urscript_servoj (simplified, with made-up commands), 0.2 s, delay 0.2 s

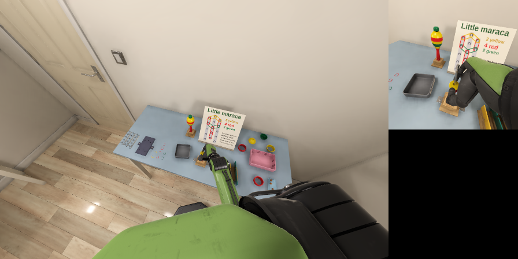R joints -14 -1 104 -45 39, 439 -130 128, 23 39 -89, 86 -51 0, 12, tips 18 28 107, 17 65 108, 7 44 65, -10 42 58. Torso joints 899. Base. Head -12 55. Camera 121 -15 864, 56 -12 -82, -21 -98 0
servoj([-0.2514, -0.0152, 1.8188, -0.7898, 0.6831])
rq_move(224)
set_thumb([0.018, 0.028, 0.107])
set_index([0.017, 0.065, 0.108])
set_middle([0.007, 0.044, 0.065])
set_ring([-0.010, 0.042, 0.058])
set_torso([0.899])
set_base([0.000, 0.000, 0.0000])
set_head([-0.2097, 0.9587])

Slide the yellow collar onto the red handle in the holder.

servoj([-0.2443, -0.0132, 1.7543, -0.7319, 0.6850])
rq_move(255)
set_thumb([0.018, 0.030, 0.105])
set_index([0.018, 0.060, 0.106])
set_middle([0.007, 0.044, 0.066])
set_base([0.000, 0.000, -0.0004])
